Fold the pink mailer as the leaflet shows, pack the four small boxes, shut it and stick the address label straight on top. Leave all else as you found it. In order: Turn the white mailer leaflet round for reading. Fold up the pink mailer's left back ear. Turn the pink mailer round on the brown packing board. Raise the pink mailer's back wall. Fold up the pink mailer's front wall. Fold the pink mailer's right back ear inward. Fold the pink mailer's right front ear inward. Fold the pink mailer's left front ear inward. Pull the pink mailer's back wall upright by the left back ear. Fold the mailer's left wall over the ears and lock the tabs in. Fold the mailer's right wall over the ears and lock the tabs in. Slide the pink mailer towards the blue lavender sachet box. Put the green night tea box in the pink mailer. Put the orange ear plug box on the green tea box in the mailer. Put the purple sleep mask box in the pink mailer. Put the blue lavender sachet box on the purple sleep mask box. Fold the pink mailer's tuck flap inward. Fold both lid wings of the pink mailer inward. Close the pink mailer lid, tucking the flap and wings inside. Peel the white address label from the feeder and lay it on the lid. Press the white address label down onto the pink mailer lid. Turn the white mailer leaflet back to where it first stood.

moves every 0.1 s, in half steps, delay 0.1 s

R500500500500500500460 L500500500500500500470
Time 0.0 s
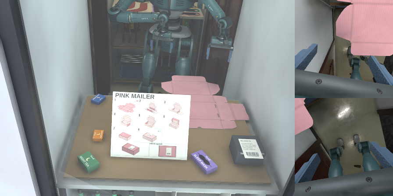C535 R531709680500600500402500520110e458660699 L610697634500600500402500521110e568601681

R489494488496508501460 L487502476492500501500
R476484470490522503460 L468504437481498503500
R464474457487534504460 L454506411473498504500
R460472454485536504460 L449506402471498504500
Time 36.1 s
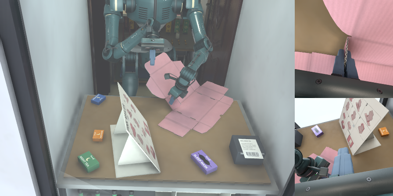C535 R513671565501557418400500500000e459690625 L541730568473594521559499581002e584675626

hold
L504514493498498499500
hold
hold
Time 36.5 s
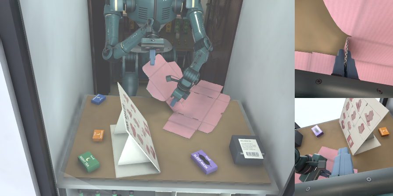C535 R513671565501557418400500499000e459690625 L542730565470594518550499587002e583674625

hold
hold
R502502494
R502504492
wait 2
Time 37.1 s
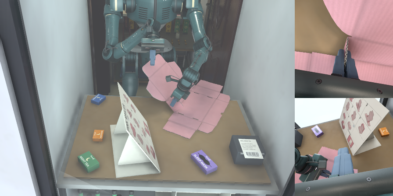C535 R513671564501557418400500499000e459690625 L542730564471594518550499587002e583674625

L510514482497484501500
L516514469497468501500
L522514465498460499500
L524514466500460500500
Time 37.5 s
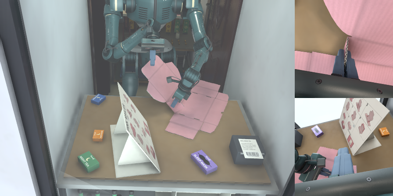C535 R513671564501558418400500499000e459690625 L543730562468594514541500591002e583674625

L527514467500460500500
L531514468501460498500
L535514469501460498500
L537514470500460500500
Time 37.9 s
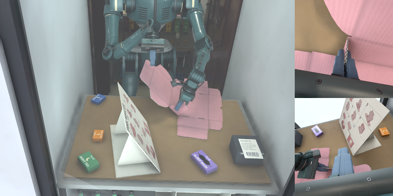C535 R513671564501558418400500499000e459690625 L547730555466594505514500599002e584673625

L541514471498460499500
L542514474500458500500
L543514478500460500500
L544514480501460498500
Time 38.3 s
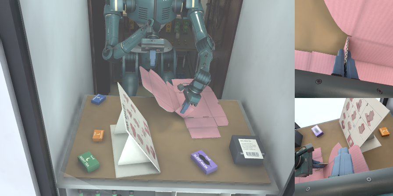C535 R513671564501558418400500499000e459690625 L554730549466594495486500599002e587673625

L545514485501460498500
L545514491500460500500
L543514497500460500500
L544514499501458498500
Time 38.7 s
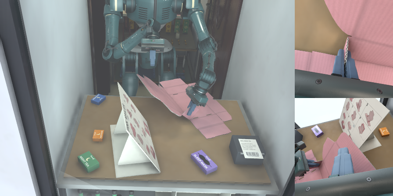C535 R513671564501558418400500499000e459690625 L562730546468594486459500591002e591675627

L544514501503460499500
R504508499 L542514505503460499500
R525536500508500501500 L542514505503460499500
R546568502515500500500 L542514507503460499500
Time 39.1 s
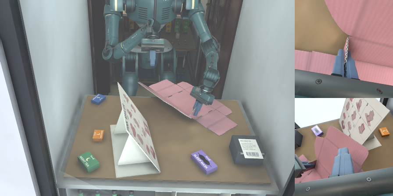C535 R513672564501558418400500499000e459690625 L569730545473594477435500576002e596679632

R556584503519500500500 L542514507502458501500
R558588504521500500500 L541514509502458501500
R558588504521500500500 L541514511504458501500e521510519
R558588504521500500500 L539514510504458501500
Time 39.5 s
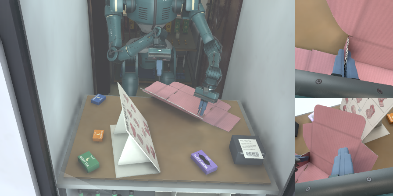C535 R523687565500567426400500500000e466693629 L577730546481594470417501556002e600682636

R557586506521498500500e534504511 L536514512502460501500
R555586505519498500500e537500510 L535514515503460499500
R555586505519500500500e541498511 L533514521503460499500
R557586506521500500500 L530514524503460499500
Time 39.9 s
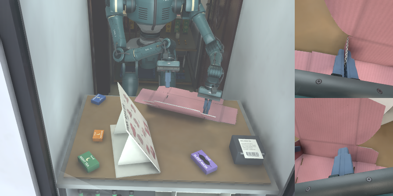C535 R535705566500577437400500499000e474694632 L583730548489594467405499530002e604684639

R557584506521500500500 L524514529503460499500
R553578504519500500500 L520514529503462499500
R535550503 L514514521502476501500
R513518500504498499500 L506514513502490501500
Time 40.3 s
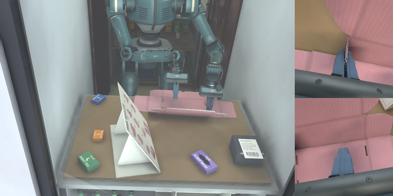C535 R547723567499586448400499500000e484691634 L588730552499594465400500503002e606687644

hold
R498500499501500498500
hold
hold
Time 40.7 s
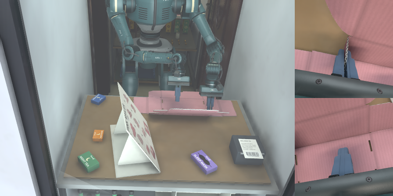C535 R548725567500587450400500499000e486691634 L589730553500593464400500499002e606687645

hold
hold
R500500500
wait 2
R502500501 L502514494504496501500
L503514484
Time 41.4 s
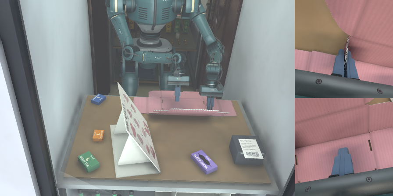C535 R548725567501587450400500499000e485691634 L589730553500593464400500499002e606687645

L503514484
L502514488496498499500
R501502498 L502512492
hold
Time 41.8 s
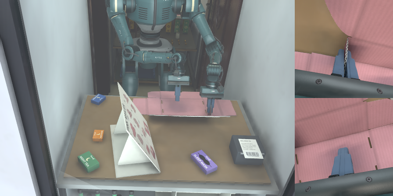C535 R548725568501587450400500499000e485691634 L589730551501595468400500498003e604686642

hold
Re485486476
Re470472455
Re466464447
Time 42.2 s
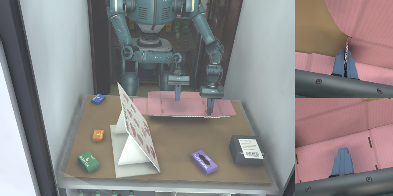C535 R548725568500586450400500499000e484690633 L589730551501595467400500498002e604686642

R501502498e472460451
Re475456452
Re479452453
Re482448457
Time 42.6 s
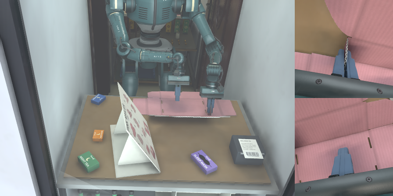C535 R548725568500586450400500499000e478682622 L589730551501594467400500498002e604686642

Re487442460
R501500496e493440464
Re498438468
Re503436472
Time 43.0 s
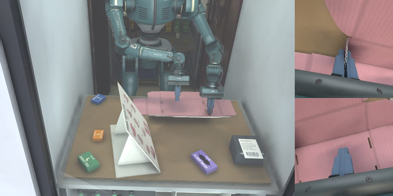C535 R548725568500586450400500499000e476671614 L589730551501594467400500498002e604686642

Re505436477
hold
hold
hold
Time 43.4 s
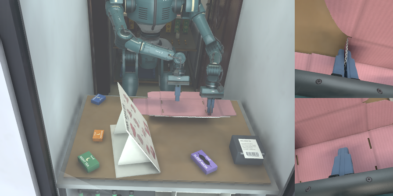C535 R548725568500587450400500499000e476659609 L589730551501594467400500498002e604686642

R501502498500500500500
hold
R500508500e503496499 L501512496496498501505
R501526504
R501544509500498500500
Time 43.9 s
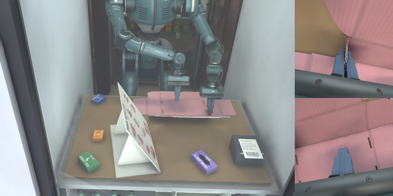C535 R548726568500587450400500499000e476659609 L589730551501594467400500497003e604686642

R501554511
R499550508 L501510498500500500500
R501538504
R502528501
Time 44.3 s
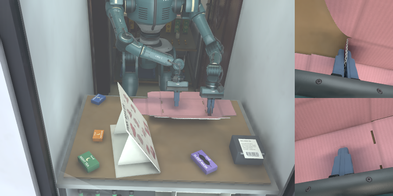C535 R548736570501587450400500499000e477664611 L589730551501594466400500497003e604686642

R501528503 L502510501
R501528504 L502508507
R500528506502498501500 L502504521500500500500
L502502539
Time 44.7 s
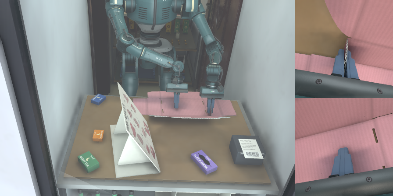C535 R548738570501586448400500499000e478666613 L589730551501593464400500497003e604686642

L501506544
L497514543504502499500
L495522541504504499500
L495530541504504499500
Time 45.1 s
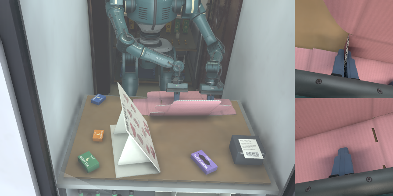C535 R549738571501586449400500498000e478666613 L590730558501593462400500496003e608689649

L497538537
L497544535504502499500
L498550531
L498552527506502500500
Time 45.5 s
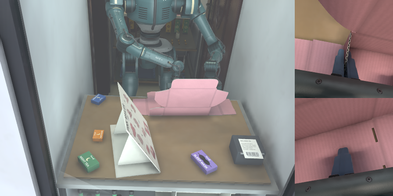C535 R549738571501586448400500498000e478666613 L589733563501592460400500497003e611692655

L499540516
L499530510
hold
hold
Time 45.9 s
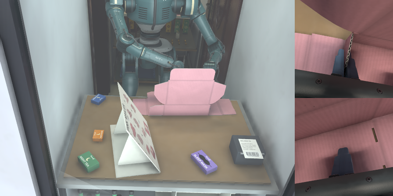C535 R549738571501586448400500498000e478667613 L589736566501592460400500498003e612693658

hold
hold
L500534506506500502490
R497522501 L501544511
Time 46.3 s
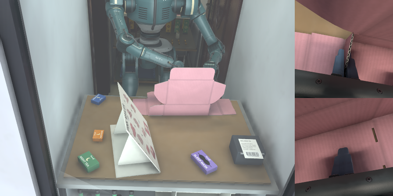C535 R549738571501586448400500498000e478667613 L589736566501592460400500498003e612693658

R497494501e494488494 L501542511
R498466508504500501500e488474486 L499538508
R499458542494500500500e481478486
R499478584487498500500e483498495
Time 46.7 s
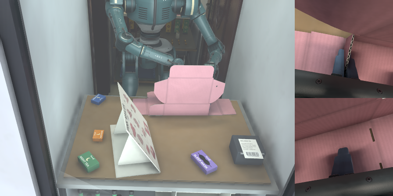C535 R548733572501586449400500498000e477664611 L589738567501591459400500498002e612694660

R498494606485498501500e495510503
R499498609483498501500e506516508
R500498611484498499500e515520513
R498500611484498499500e526524519
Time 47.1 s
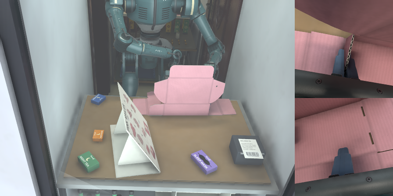C535 R547731595503579439400500496000e476665611 L589738567501591459400500498002e612694660

R499504609484498499500e534528524
R499520601485498501500e540536532
R500556567489498501500e532544538
R500586532e518548537
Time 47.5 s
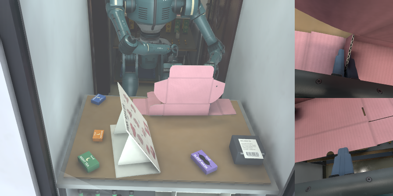C535 R547733617504571430400500494000e482671616 L589738567501591459400500498002e612694660

R499574502e502538526
R502540488e494524513
R503510472e483512501
R505492459
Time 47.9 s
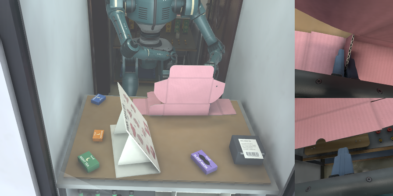C535 R546745617504571429400500494000e484679622 L589738567501591459400500498002e612694660

R504478461
R505468470
R506462475
R505460470
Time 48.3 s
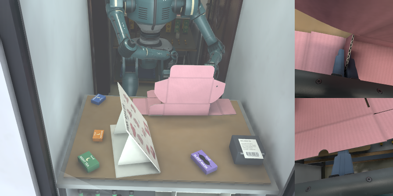C535 R547740612504571430400500494000e481677619 L589738567500591459400499498002e612694660

R505460470
R506460468
R506460462502500501500e493468481
R506462454510500501500
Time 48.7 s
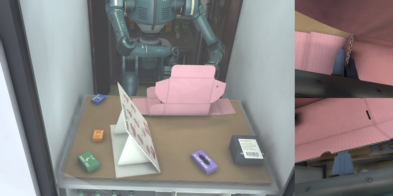C535 R548732607504571430400500494000e479673616 L589738567500591459400498497002e612694660

R505470445518500502500
R504478440525500502500
R504486440528500503500
R504494440531500502500
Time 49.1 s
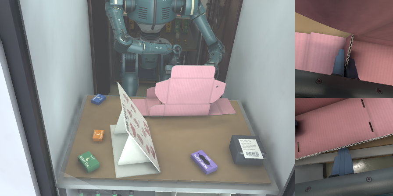C535 R548726597504581441400500494000e476667612 L589738567500591460400499497002e612694660

R503506438531502501500
R502514440527502502500e495488494
R504512461516500501500
R502506480
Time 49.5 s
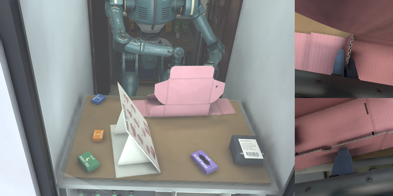C535 R549727587502591459400500494000e474665611 L589738567501591460400500497002e611694659

hold
hold
R505522478502494501500
R509542465506490502500
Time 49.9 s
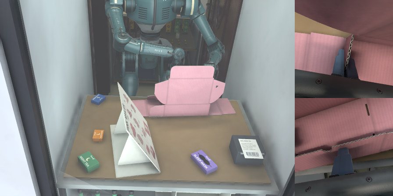C535 R549727586503592460400500493000e474664610 L589738567501591460400500497002e612694660

R508552467506492502500
R508554475
R507554477
R507546477
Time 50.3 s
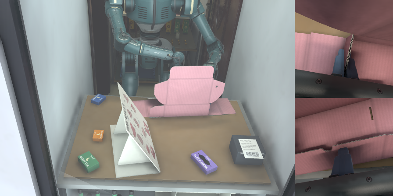C535 R549731583503592461401499490000e475665611 L589738567502591460400501497002e611694659

R505508491502500501510 L504510493502500501500
R506504495502500501505
hold
hold
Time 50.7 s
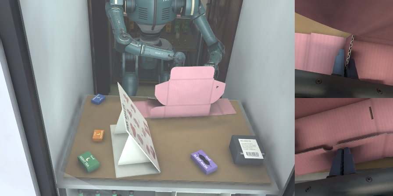C535 R550731582502592461401498490001e475665611 L590738566502592460400501497002e612694659

hold
R499478477 L501526503
R494448458500500500500 L500540506
R473440441490500499500 L499542508
